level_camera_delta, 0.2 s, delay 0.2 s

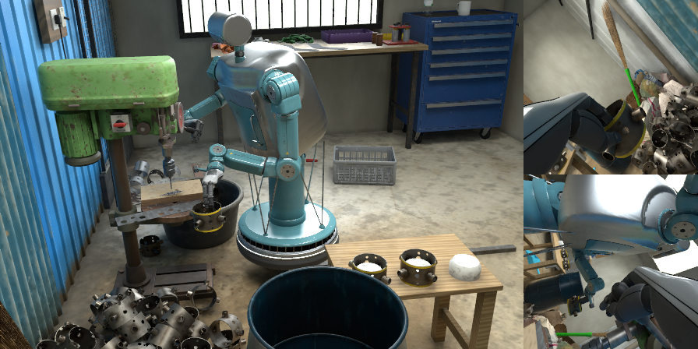R -318 690 2091, -3 51 -86, 61 -68 -42, 0, tips 14 53 120, 22 46 124, 5 46 125. L -219 788 1629, -2 89 -46, 4 46 89, 0, tips 15 -40 124, 21 -53 125, 4 -54 125. Base. Camera 897, -1 38 92, 100 4 0

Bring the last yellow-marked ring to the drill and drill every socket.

R501497504500499499500t498502500i497487494m500494497 L406497567500554500500t502483493i499511496m501507497
